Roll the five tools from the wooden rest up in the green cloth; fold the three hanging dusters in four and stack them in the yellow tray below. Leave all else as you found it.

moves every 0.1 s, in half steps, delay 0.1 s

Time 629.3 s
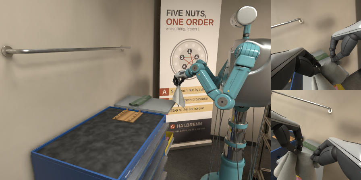C514 R587569602462588471412475540000t511548622i521547624m504557627e676576635 L580569586498588548588524460000t517460625i522446626m504448626e627580504

R462452513500498500500e441446555 L462450513e435468516
R458454514e445442553 L458454514
R457456517e450438549 L456458515
R455460518e456442538 L455462516
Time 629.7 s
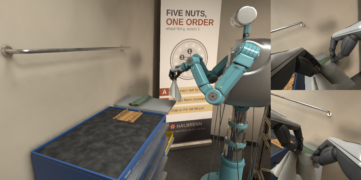C514 R579559605463588471411476540000t511548622i521547624m504557627e665564647 L572559589498588548588524460000t517460625i522446626m504448626e615573509

R455464518e463454519 L453464517
R455468516500500500500e467464504 L455468516e458464514
R455470516e468462508 L455470516e454460501
R455472516e471456513 L455474516e460462505
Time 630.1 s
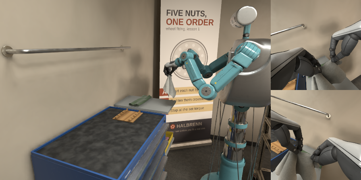C514 R569551608463588471411476540000t511548622i521547624m504557627e657555649 L562551592498588548588524460000t517460625i522446626m504448626e606566512

R455476518e475462509 L456476515
R459480516t505508497i499496498m500492496e478472501 L460480514
R466484513t505507498i500497499 L464484512
R472488511 L471486509
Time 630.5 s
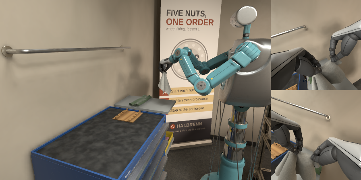C514 R560547612463588471411476540000t511549622i520547624m504557627e652548650 L553547595498588548588524460000t517460625i522446626m504448626e600560516

R477488508 L477488508
R485492505 L485492507
R491494504 L491494504
R495498502
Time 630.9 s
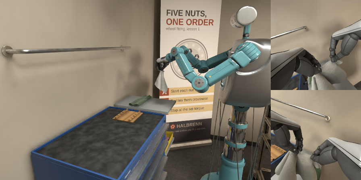C514 R556545613463588471411476540000t511549622i521547624m503557627e650546649 L548545597498588548588524460000t517460625i522446626m504448626e599557517

L497500499
hold
hold
hold
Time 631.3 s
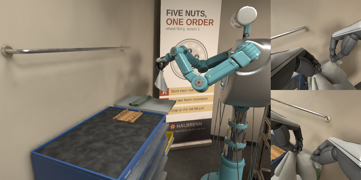C514 R555545613463588471411476540000t511549622i521547624m503557627e650546649 L548545597498588548588524460000t517460625i522446626m504448626e599557517

hold
hold
hold
hold
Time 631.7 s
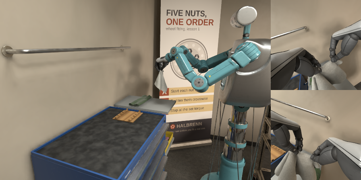C514 R555545613463588471411476540000t511549622i521547624m503557627e650546649 L548545597498588548588524460000t517460625i522446626m504448626e599557517

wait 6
Lt499487495i498510496
Lt499494497i499503498m500499499
Lt498507499i499491500m500489499
Lt498515500i499488500m500483501
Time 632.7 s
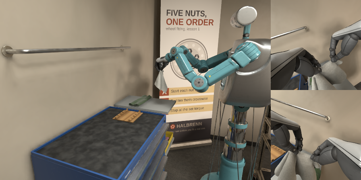C514 R555545613463588471411476540000t511549622i521547624m503557627e650546649 L548545597498588548588524460000t517460624i522445626m504447626e599557517

Lt498517501i500485500m500485500
Li500490499
Lt500505500i500495499
Li500499500
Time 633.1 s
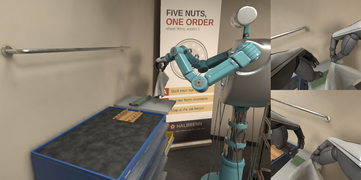C514 R555545613463588471411476540000t511549622i521547624m503557627e650546649 L548545597498588548588524460030t515476625i521431625m504431625e599557517

hold
hold
hold
hold
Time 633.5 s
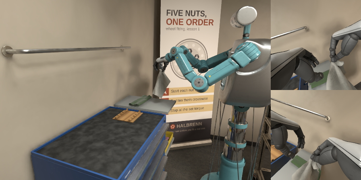C514 R555545613463588471411476540000t511549622i521547624m503557627e650546649 L548545597498588548588524460030t515476624i521431626m504431625e599557517

hold
hold
hold
hold
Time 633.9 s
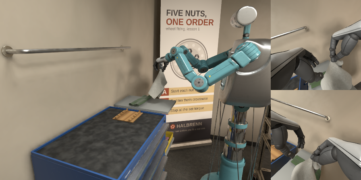C514 R555545613463588471411476540000t511549622i521547624m503557627e650546649 L548545597498588548588524460030t515476624i521431626m504431625e599557517

hold
L499500498
L500500496t500503500i500497500m500497500
L499498487502500499500t500509500i500491500m500491500
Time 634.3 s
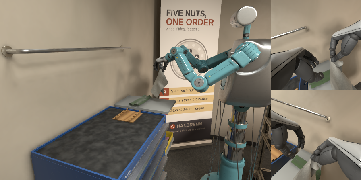C514 R555545613463588471411476540000t511549622i521547624m503557627e650546649 L548545597498588548588524460030t515476624i521431626m504431625e599557517

L498498481504500498500t500510500i500491500m500490500
L496500476504502498500t500507500i500493500m500493500
L496502471504502498500
L496510467505502498500
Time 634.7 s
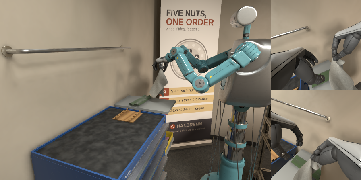C514 R555545613463588471411476540000t511549622i521547624m503557627e650546649 L547544593499587550588524460049t515485624i521421626m504421625e599559513

L496520467506502495500
L496532467506502495500
L494542468508502494500
L494552468508502494500
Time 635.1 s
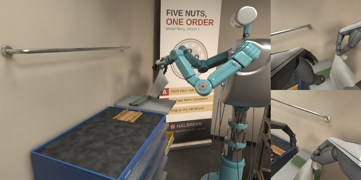C514 R555545613463588471411476540000t511549622i521547624m503557627e650546649 L547549586502584554589524460050t515485624i521421626m504421625e603563506

L496558467508502494500
L497560469510502493500
L495560469510502493500
L496560471508502494500
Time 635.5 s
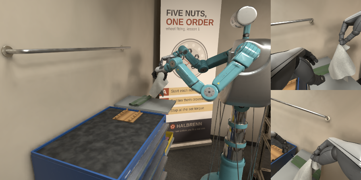C514 R555545613463588471411476540000t511549622i521547624m503557627e650546649 L546561579507580560589522460050t515485624i521421626m504421625e610569499

L496556471508502494500
L497548475509502496500
L497538479507502497500
L499526487
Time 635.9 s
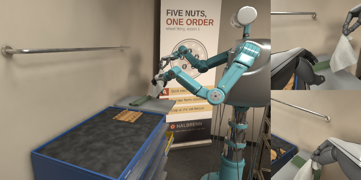C514 R555545613463588471411476540000t511549622i521547624m503557627e650546649 L545572574511576564589522460050t515485624i521421626m504421625e615572494

L499516492501500497500
hold
L500502500500500500500
hold
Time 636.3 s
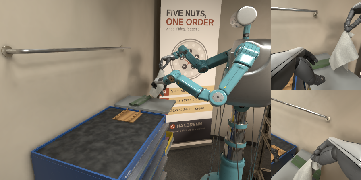C514 R555545613463588471411476540000t511549622i521547624m503557627e650546649 L545575572512575565589521460050t515485624i521421626m504421625e616573493

hold
L500500500
hold
hold
